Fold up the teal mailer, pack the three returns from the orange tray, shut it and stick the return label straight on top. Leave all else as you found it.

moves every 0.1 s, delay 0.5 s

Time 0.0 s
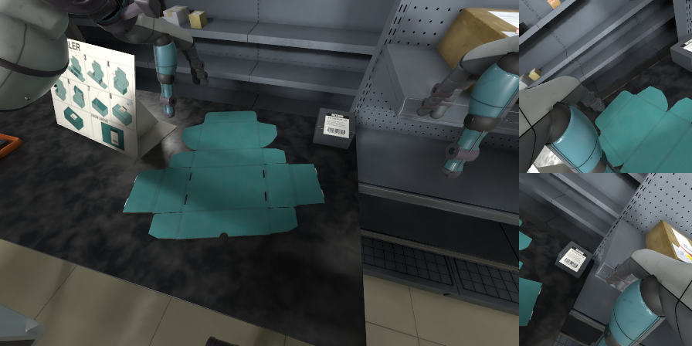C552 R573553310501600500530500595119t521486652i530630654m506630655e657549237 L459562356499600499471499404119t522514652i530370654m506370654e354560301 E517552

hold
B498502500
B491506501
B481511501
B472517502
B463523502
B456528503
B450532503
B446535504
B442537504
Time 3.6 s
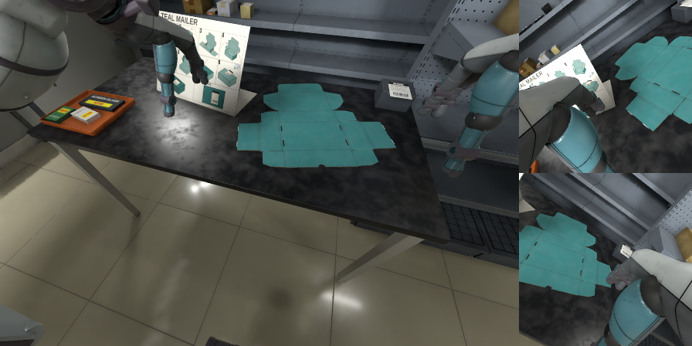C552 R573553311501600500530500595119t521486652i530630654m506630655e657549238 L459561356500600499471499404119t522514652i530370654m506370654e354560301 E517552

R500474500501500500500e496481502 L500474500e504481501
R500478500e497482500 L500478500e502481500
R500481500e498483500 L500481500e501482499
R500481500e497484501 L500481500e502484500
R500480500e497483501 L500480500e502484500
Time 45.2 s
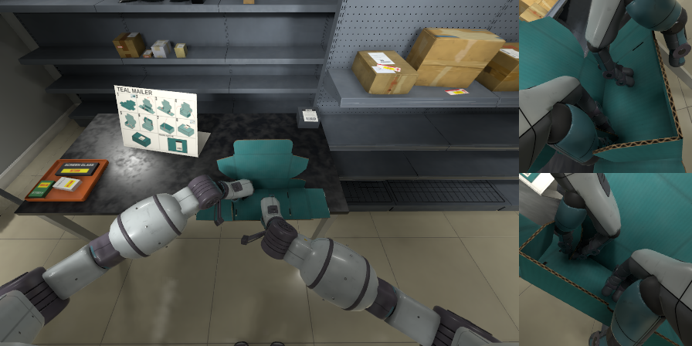C552 R509684339500597523500477597063t521517653i530599655m506600655e610643243 L482682360492593535411509455000t520452653i530434654m506434654e376626260 E500552

Rm500504503 L501513503491499515500
L500513502492500514500
L499513501494500510500
Rm500503503
hold
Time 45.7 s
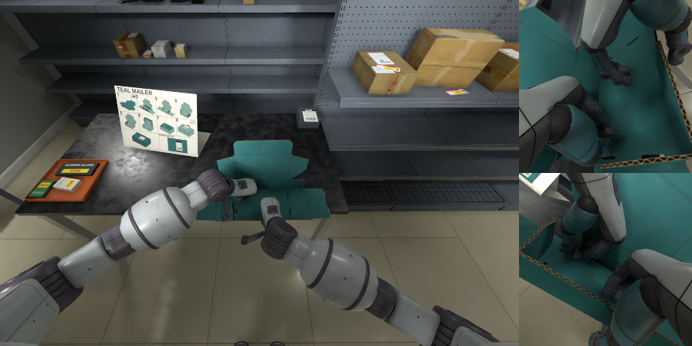C551 R509684339500597523500477597063t521517653i530599655m505600655e610643244 L483682361477593527411491455000t520454653i530435654m506436654e382627269 E500552

hold
R501505501t500498500i500502500m500506503
R504494501494499500500
R520490498497497501500e525486500
R538488494501496501500t500502500i500498500m500496499e545474490
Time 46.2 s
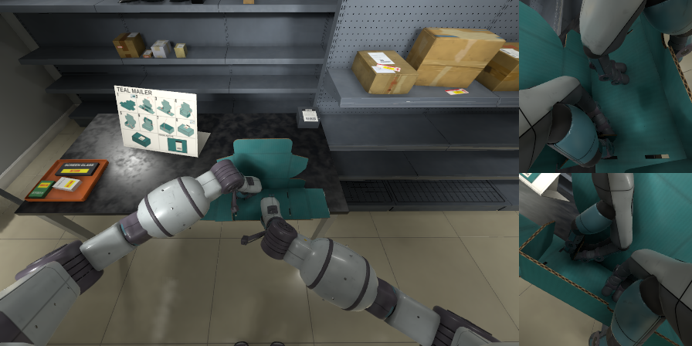C552 R509684339500597523500477597063t521517653i530599655m506600655e610643243 L484682361466592521413478455000t520455653i530435653m506437653e388626276 E500552

R549491489504495501500t500505500i500495500m500491497e554467480
R550492490505495501500t500505500m500491497e553464477
R550496495506496501500t500504500i500496500m500494499e549462477
R548500501507497500500t500503499i500497499m500498499e543462479
R543502510506497500500t501514498i500490498m500495499
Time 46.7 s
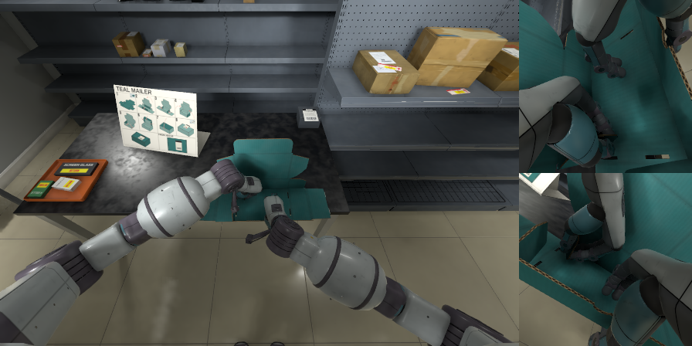C552 R517680336500598521497479598067t521515653i530601655m506604657e619638241 L484681360466592520413478455000t520455653i530435653m506437653e388626275 E500552

R534502519503495500500t500501500i500499500m500499500
R514498530500491500500
R495493537497487500500t499493501
R478489535495485499500i500502500
R467489528494486499500e493494548
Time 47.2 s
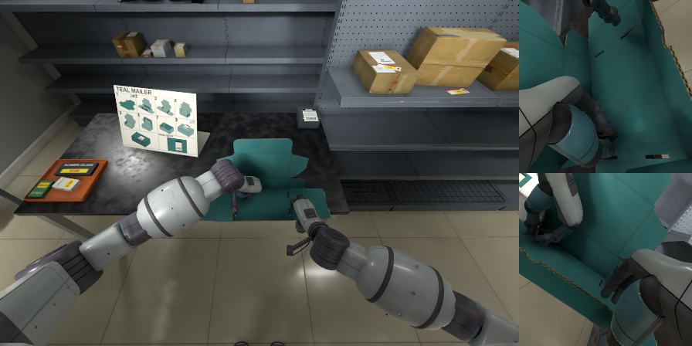C552 R539677335497595531490469594052t522522653i530594654m506595654e639623232 L484682361466592520413478455000t520455653i530435653m506437653e388626275 E500552

R457493515494491499500e481507542
R453498502494498498500t501502500e472520531
R455507487494505498500t501503500e466530515
R463514478494508498500
R478513482496506499500t502502500
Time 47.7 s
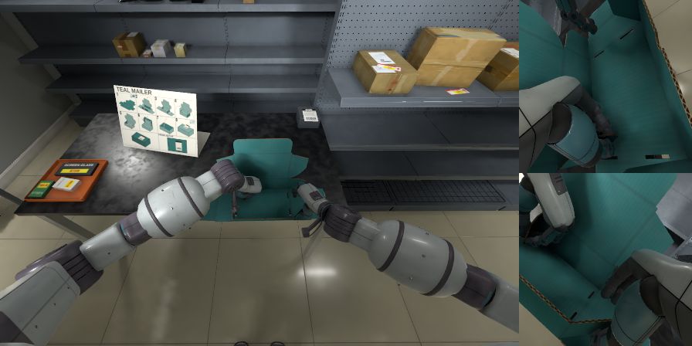C552 R537674351492596526469472591055t521519653i530594655m506594655e645612247 L484682361466592520413477455000t520455653i530435653m506437653e388626275 E500552

R493505494
R511494510502497501500
R523489519504493501500
R534490520505491502500
R539495513503492503500t500499500
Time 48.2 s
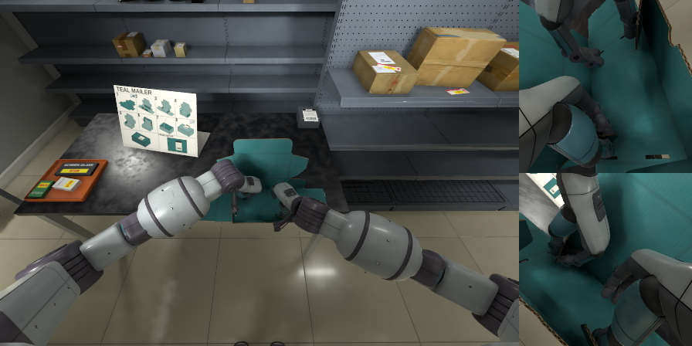C552 R519676345495598517473482595051t521522653i530594655m506594655e631624255 L484682361466592520413478455000t520455653i530435653m506437653e388626275 E500552

R542500505497497506500e535464489
R542502501490503510500t499499500e531464491
R542504499486506512500e528465491
R541505500486507512500e525465492
R539507504487506512500e520468496
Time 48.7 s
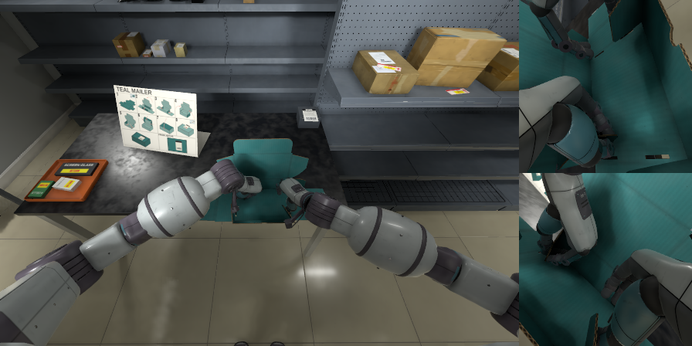C552 R528673351492597522465476591051t522523653i530594655m506594655e638617255 L484682361466592520413478455000t520455653i530435653m506437653e388626275 E500552

R537508512490504512500
R534511525494501513500
R529514535497500513500
R515510544500500509500
R499505544
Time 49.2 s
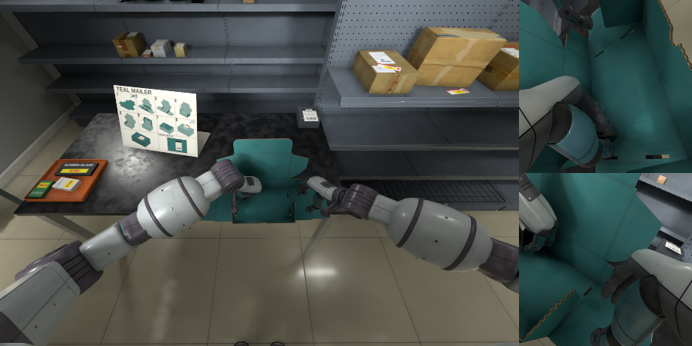C552 R549674350476597506474488596052t521522653i530594655m506594655e653599250 L484682361466592520413478455000t520455653i530435653m506437653e388626275 E500552

R479502525
R467501501
R472502480501497495500
R486500471504492491500
R496500475506488490500
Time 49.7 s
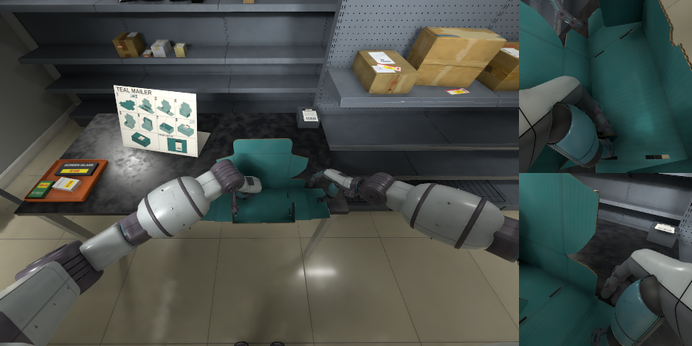C552 R560679367457590499477490597052t521522653i530594655m506594655e655590259 L484682361466592520413477455000t520455653i530435653m506437653e388626275 E500552

R497501482506486492500e507485502
R496501490507484493500i500498500
R496500494507483494500
R496501494507483494500i500497500
R496500494507483495500
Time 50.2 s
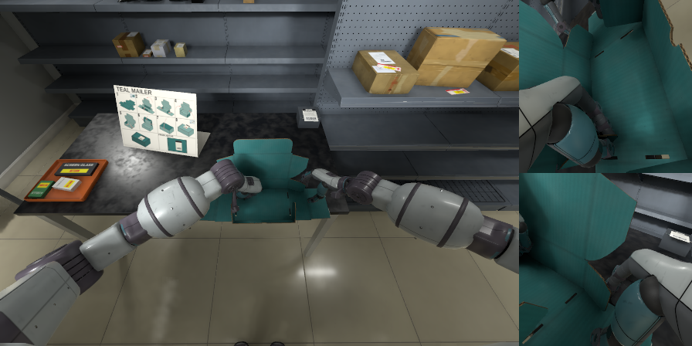C552 R551679361467594500467488594053t521522653i530596655m506594655e653594258 L484682361466592520413478455000t520455653i530435653m506437653e388626275 E500552

R494500495507483496500
R493499498506482496500
R491499500505482497500
R490499502505482498500
R489500502504481498500e494492519
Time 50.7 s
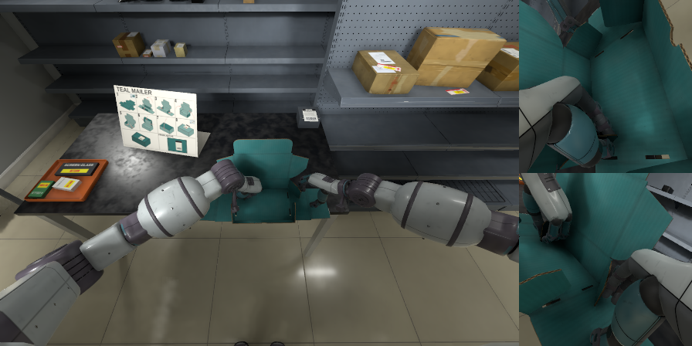C552 R550679356476597504442482580052t521522653i530594655m506594655e655588261 L484682361466592520413478455000t520455653i530435653m506437653e388626275 E500552

R488499502504481498500i500501500e492500515
R481498502506484498500e491505513
R475499503508489497500i500502500
R468501507508494496500i500501500m500501500
R466501513508499496500
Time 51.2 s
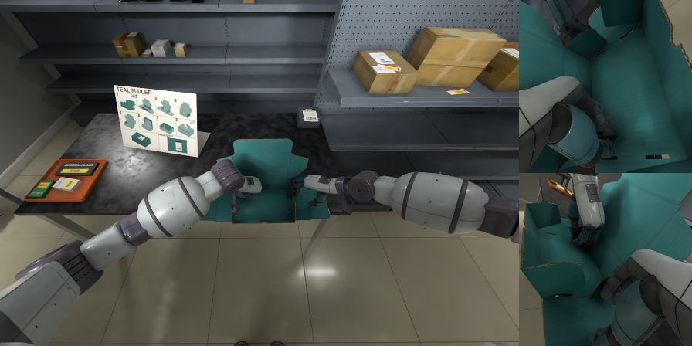C552 R546678355479597508419478555051t521522653i530593655m506594655e655580270 L484682361466592520413478455000t520455653i530435653m506437653e388626275 E500552

R470500514507501497500m500502500
R484500509
R501501501m500502500
R520501492497501502500
R533502486493503503500
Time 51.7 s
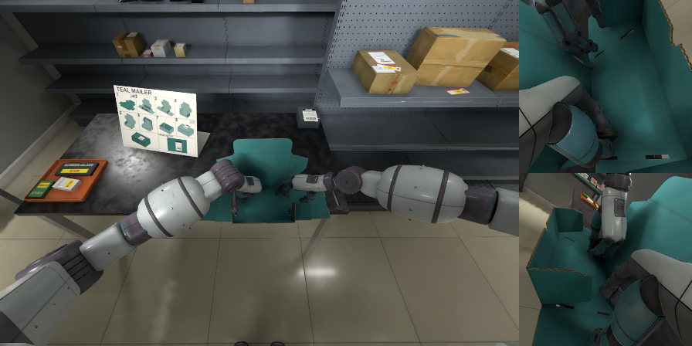C552 R533678359483597517409477535051t521522653i530594655m506593654e648581281 L484682361466592520413477455000t520455653i530435653m506437653e388626275 E500552

R539502488490506504500
R538502489491509505500t500497500i500503500m500504500e518489476
R537499485497511503500t500494500i500507500m500506500
R534497478503511502500t500491500i500509500m500508500e524485463
R527497478505509501500t500489500i500510500m500509500e520495460
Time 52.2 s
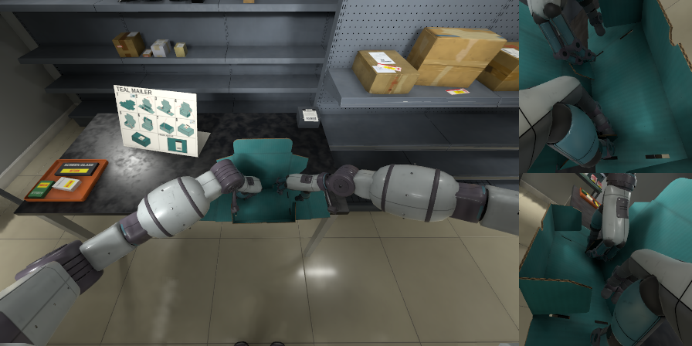C552 R534677358483597518409477536052t521522653i530594655m506595654e648581281 L484682361466592520413478455000t520455653i530435653m506437653e388626275 E500552

R519499482504507501500t500489500i500510500m500510500e514504464
R513498488503506501500t500489500i500511500m500511500
R512500488502505501500t500489500i500511500m500511500
R512499489503505501500t500490500i500509500m500509500
R507501489502505501500
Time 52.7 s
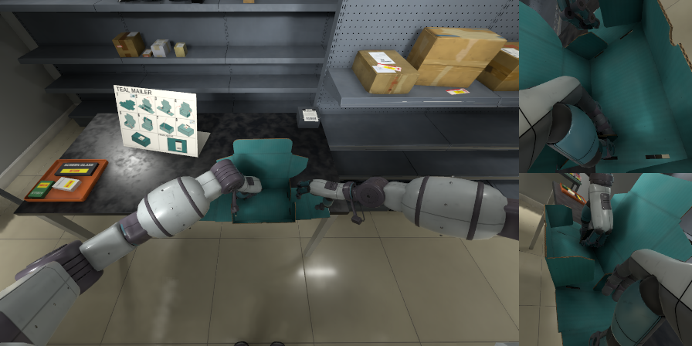C552 R554676348480596517419474552071t521512653i530604655m506604654e660573263 L484682361466592520413478455000t520455653i530435653m506437653e388626275 E500552

R500503490502506501500
R498502493502506502500i500501500m500501500
R498503493502506502500
R497502492501506502500
R497502492501506502500
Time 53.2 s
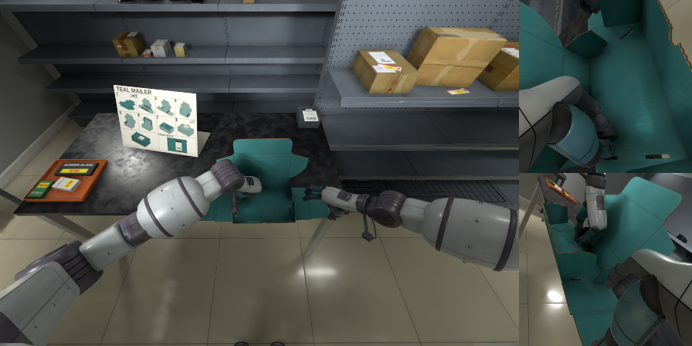C552 R560675342480595524424470558102t521497653i530619655m506619654e664576250 L484681360466592520413478455000t520455653i530435653m506437653e388626275 E500552

R497503492502506502500
R496503490502507502500e490526467
R495503489502508502500e487528463
R496503488502509502500e484530460
R494504486503510503500e478536452
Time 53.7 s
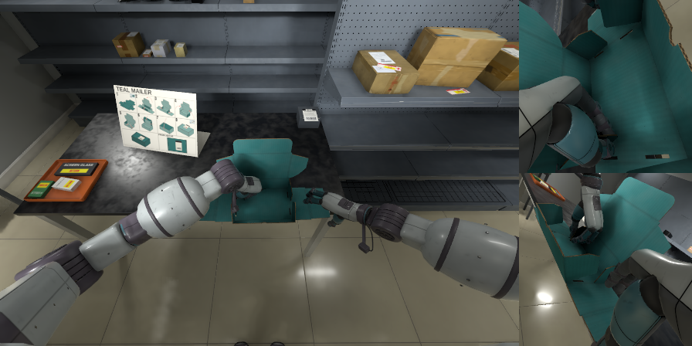C552 R559675338480594529433466566105t521495653i530621655m506620654e662589233 L484681361466592520413478455000t520455653i530435653m506437653e388626275 E500552

R494505483503512504500e469542442
R492504481504514505500e458545434
R492505479504516505500
R491505478504516504500
R492506478504516504500
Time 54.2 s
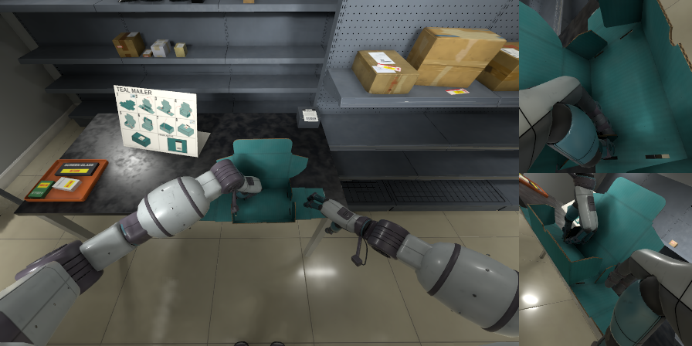C552 R557677332480592535445460573105t521495653i530621655m506620654e655603214 L484682361466592520413478455000t520455653i530435653m506437653e388626275 E500552

R491505479504516505500
R490505479504516505500
R490504479504515505500
R493509481506514504500
R498520485509511504500
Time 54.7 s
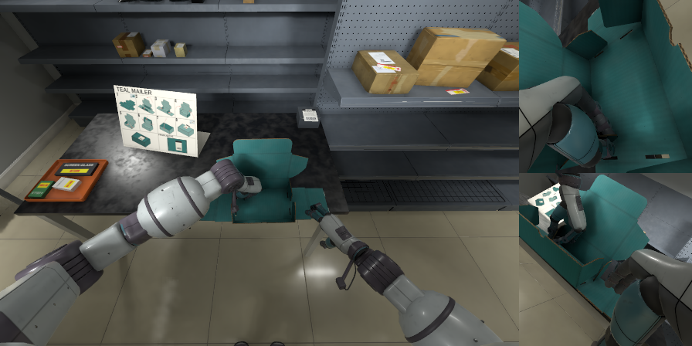C552 R554678321483587546470451582105t521495653i530621655m506620654e629624179 L484682361466592520413478455000t520455653i530435653m506437653e388626275 E500552

R502534491512507503500
R504545500514503502500
R504543505513500501500
R502526505507500501500
R500509502502500500500
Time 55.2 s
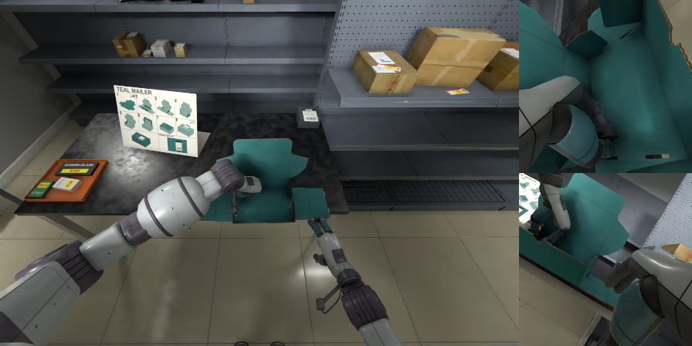C552 R551681312488582556494443582105t521495653i530621655m506620654e595632155 L484682361466592520413478455000t520455653i530435653m506437653e388626275 E500552

hold
hold
hold
hold
R500501502
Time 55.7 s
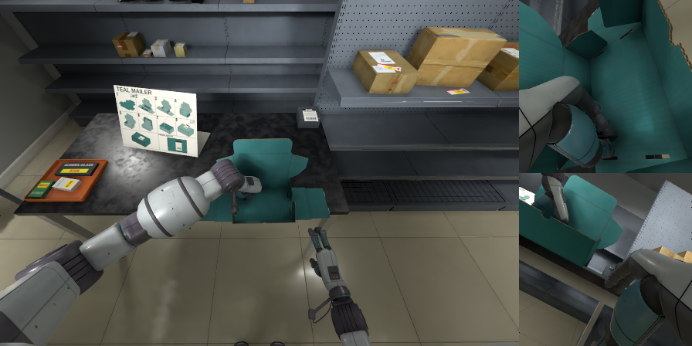C552 R553697312488570571498429570105t521495653i530621655m506620654e567638152 L484682361466592520413477455000t520455653i530435653m506437653e388626275 E500552

hold
hold
hold
R499519509505500500500
R498534519509500500500
R497530534507500501500
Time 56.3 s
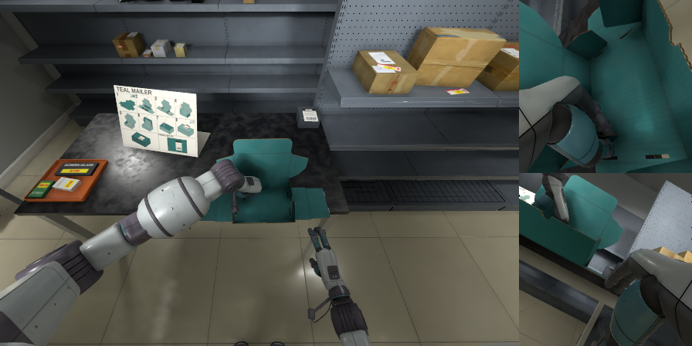C552 R553697312488570570498429570105t521495653i530621655m506620654e567638152 L484682361466592520413478455000t520455653i530435653m506437653e388626275 E500552

R499514544
R500503533
hold
R499501500
hold
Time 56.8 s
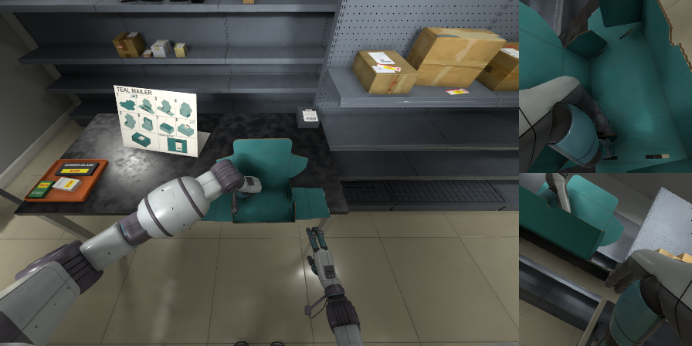C552 R552706320488563576498423564105t521495653i530621655m506620654e562644162 L484682361466592520413478455000t520455653i530435653m506437653e388626275 E500552

R499498501 Lt503482494i500506497m500502499
R499486502 Lt504471489i499513494m501506497
R498473503 Lt506461483i499519491m501509495
R495465504497498501500 Lt506461482m501509495
R492464504494497502500
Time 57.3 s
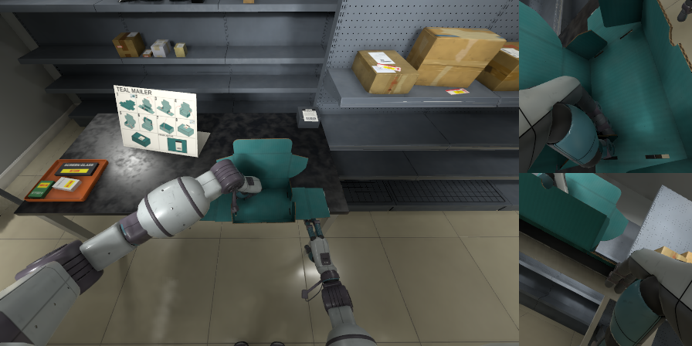C552 R552707328488564576499423564105t521495653i530621655m506620654e563648169 L484682361466592520413478455000t520455653i530435653m506438653e388626275 E500552

R490465505490495503500m500502500
R488466506488494505500
R487466508485494506500i500503499
R487467510483495506500i500503499
R487469513483498507500i501503499e556494537
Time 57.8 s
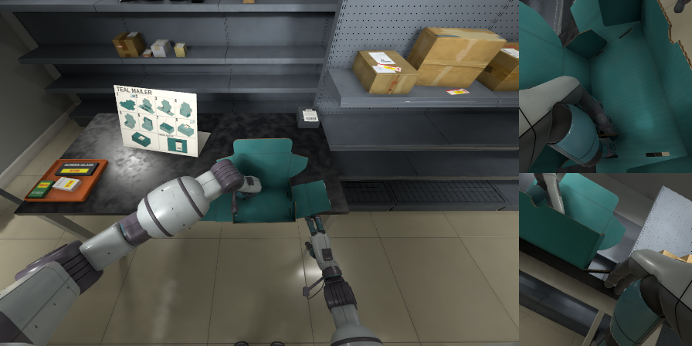C552 R550694329485566573498426567103t521495653i530618655m506620655e570645165 L484682361465592521414478455000t522454653i534437653m506439652e388626275 E500552

R487471515485501508500e533500536
R485474516488506510500e500511527
R484476518492510511500e471519517
R485481521499512510500
R486485523506510508500
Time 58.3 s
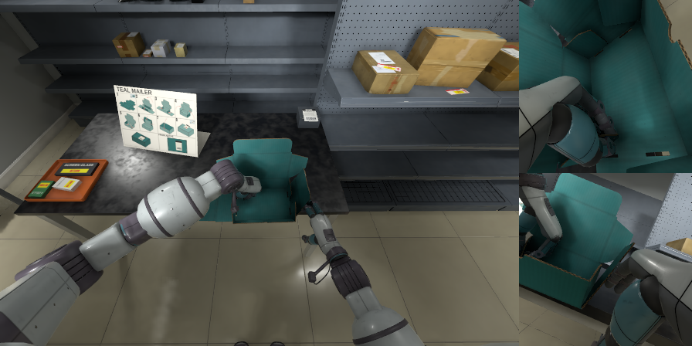C552 R543677332473581552500445584105t521495653i529620654m506621655e601641176 L483682361465591521414477455000t523455653i534437653m506439652e388626275 E500552

R487493520507500507500
R489497515505490506500t501501500
R493500512500484504500
R494503509496482502500i501500501
R493504508493482501500
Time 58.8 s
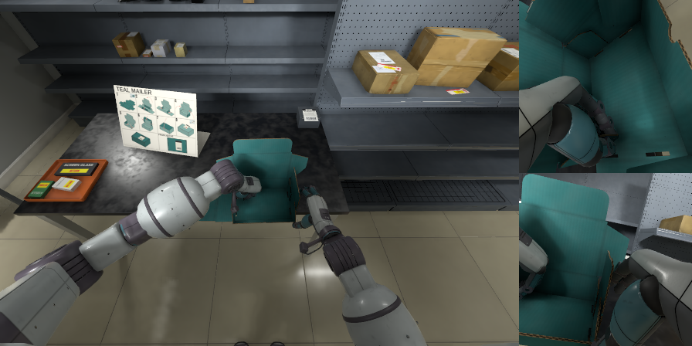C552 R537666340466581548520456588105t521495653i530621654m506621655e593647184 L483682361465591521414477455000t523455653i534437653m506439652e388626275 E500552

R494505507490486500500t502502501i501499501
R499506506490497500500t502502501
R504506503491508501500t502503501i501499500
R505508502489512501500t500506501m500498500
R504510504487510500500t500513501i499493501m500495500
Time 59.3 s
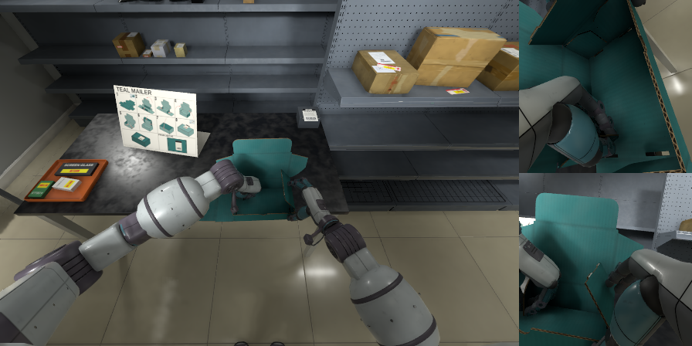C552 R530665345450577539503457590107t521494653i529622655m506621655e615641203 L483682361465591521414477455000t522455653i534437653m506439652e387626275 E500552

R503513506484505501500t500519502i499487502m500492500
R501516506482501501500e510497530 Lt503470488i495514493m500506497
R500518505485499500500t500509500i498491501e511495526 Lt501490497i498504498m500502499
R500519503t500505500i497495500m497495502e505498515 Lt501500500i501500500m501500500
Rt500502500i497498500m496496502 Lt502500500i503499501m500499500
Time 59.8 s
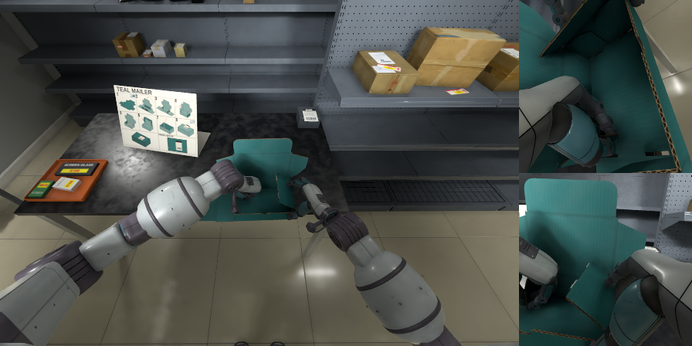C552 R532667347451582530512472595103t522498654i531622655m506621654e613643207 L484682361465591521414478455000t522455653i534437653m506439652e388626276 E500552

Rt500501500i497499500m496497502 Lt501499500i502498501
R498516503i496496501m499499501 Lt501498499i502496501m500498500
Rt500499499i496497500 Lt501499499i503492502m500497500
Rt500499499 Lt501502499i502485503m500490501
Lt500505498i500477504m500486501
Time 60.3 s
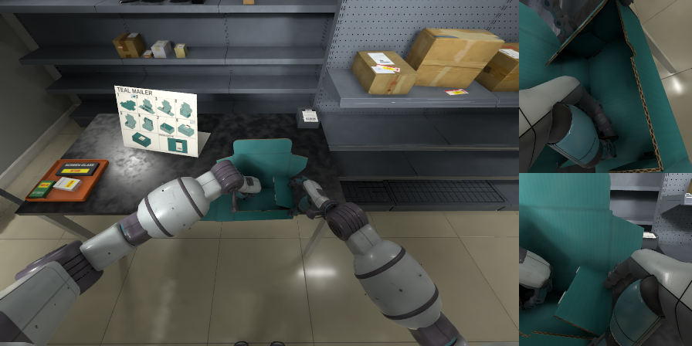C552 R533668348450584522513482598094t522503654i533620655m506617654e616642213 L483683361465591521414477455000t522459654i532439651m507438652e388627276 E500552

Rt500495500i496499501m500504500 Lt500509499i500469505m500485502
Lt499510499i498462505m500486501
Ri496496501m500502500 Lt500506501i497460506
Rt500497500i495493501m500502500 Li496462504
Ri495492502 Li497464504
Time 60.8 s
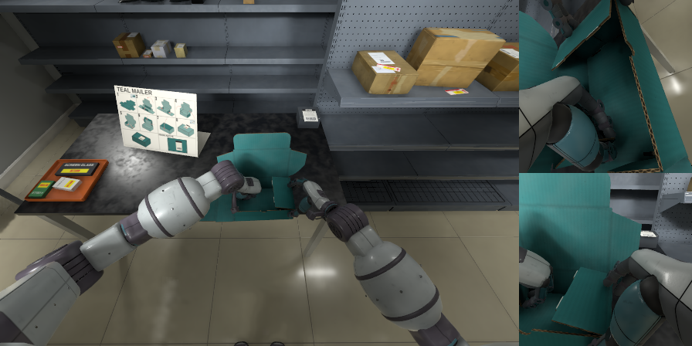C552 R533668348450584522513482598095t522502653i534620654m505616655e615642213 L483683361465591520414477455006t522461654i532438649m506431653e388627276 E500552

Ri494491502 Li497464504
Ri494490502m501501499 L500512503i497466504
Ri493488502 L500511503i499467504
Ri493487502 L500506503i501466503
Ri493486502 L500497502500500501500t500499500i504487504
